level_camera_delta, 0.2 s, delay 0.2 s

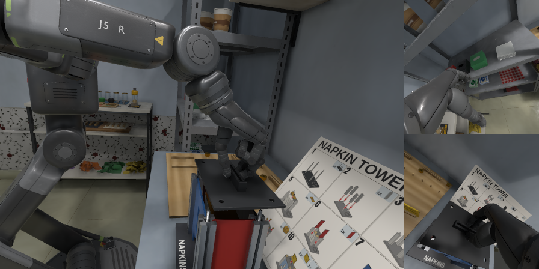R 80 181 370, -1 100 0, 99 1 13, 9, tips 13 33 124, 23 56 125, 5 57 125, -10 43 56, -22 42 51. L -325 -1 1278, 0 100 0, -89 0 -46, 96, tips 15 12 123, 21 -106 124, 4 -106 125, -13 -107 122, -28 -104 102. Base. Camera 399, 3 30 95, 100 -9 0

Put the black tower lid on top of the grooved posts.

R490505498501506499491t503522492i498489495m500489495r500499500l501500500 L500500500 B500500500
